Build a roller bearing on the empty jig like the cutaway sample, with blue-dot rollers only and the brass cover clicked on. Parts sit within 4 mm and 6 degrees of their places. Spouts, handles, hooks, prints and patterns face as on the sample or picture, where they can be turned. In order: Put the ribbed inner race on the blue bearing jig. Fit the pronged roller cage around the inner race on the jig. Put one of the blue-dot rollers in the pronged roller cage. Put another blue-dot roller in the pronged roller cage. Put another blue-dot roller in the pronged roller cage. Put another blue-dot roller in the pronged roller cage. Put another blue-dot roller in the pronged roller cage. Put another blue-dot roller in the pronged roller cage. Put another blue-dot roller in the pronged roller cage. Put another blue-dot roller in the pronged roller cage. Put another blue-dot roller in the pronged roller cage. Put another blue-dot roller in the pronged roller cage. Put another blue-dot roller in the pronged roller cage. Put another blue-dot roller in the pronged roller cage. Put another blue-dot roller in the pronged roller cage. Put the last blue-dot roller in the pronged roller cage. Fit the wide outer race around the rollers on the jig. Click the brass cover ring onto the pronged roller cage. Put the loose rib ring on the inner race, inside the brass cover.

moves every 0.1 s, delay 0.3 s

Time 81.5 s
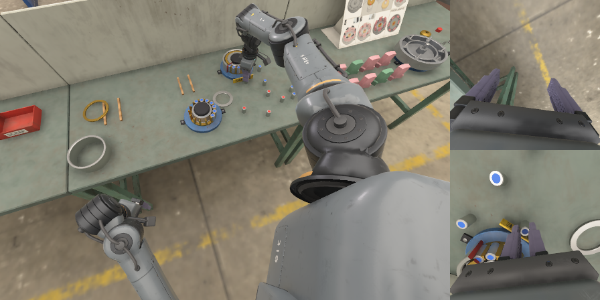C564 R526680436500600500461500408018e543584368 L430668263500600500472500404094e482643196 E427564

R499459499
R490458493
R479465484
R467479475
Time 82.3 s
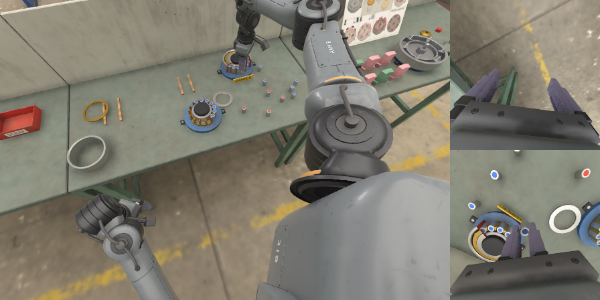C564 R518658430500600501461501408018e555573369 L430668263500600500472500404094e482643196 E427564

R457500469
R456500468
R456500468e477501501
R456500469
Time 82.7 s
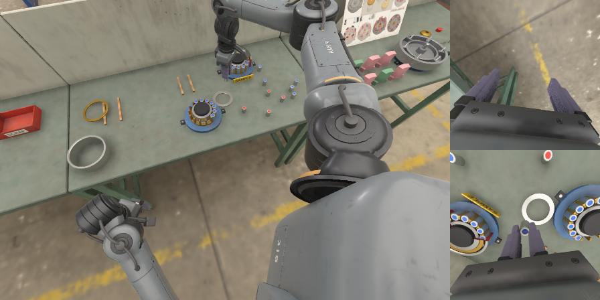C565 R499658416500600501461501408018e552574369 L430668263500600500472500404094e482643196 E427564

R457499470
R460502471e471501498
R464504473e473494497
R474506481e478493498
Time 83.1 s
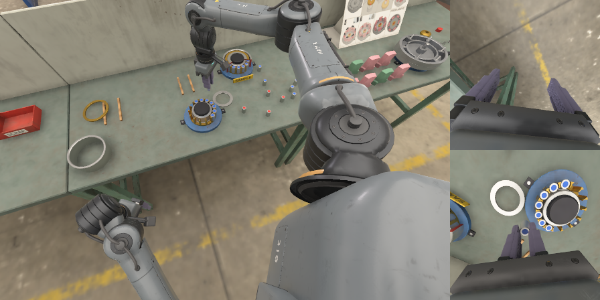C565 R479658401500600500461500408018e542575369 L430668263500600500472500404094e482643196 E427564

R486507490e486496499
R495505496
hold
hold
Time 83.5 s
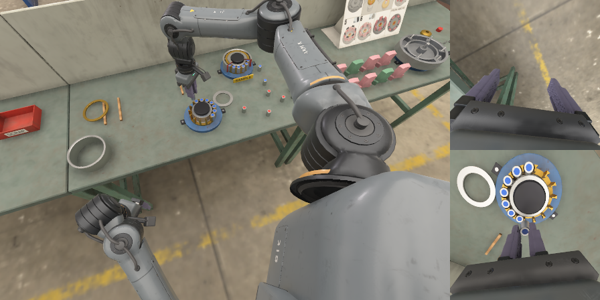C565 R464659390500600500461500408018e531573368 L430668263500600500472500404094e482643196 E427564

R500500501
hold
R500504500
R500509500
